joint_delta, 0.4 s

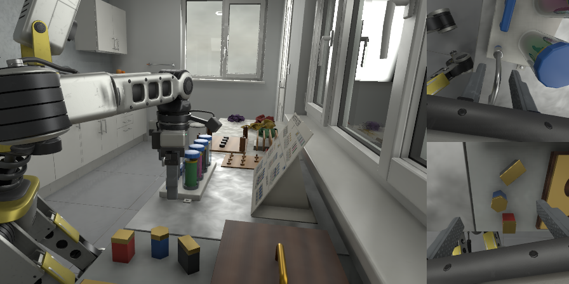R joints 130 81 -122 125 -80 93 -119, 330 -330 181, 0 0 -100, -30 -95 0, 110. L joints 87 15 -85 100 87 -95 144, 391 -3 138, 0 0 -100, 86 -51 1, 36. Torso joints 326. Base. Camera 186 -909 420, 36 90 -24, 93 -37 3

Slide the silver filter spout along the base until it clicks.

R500501494502496495501500 L589545542583610458551518 T503 B500500500
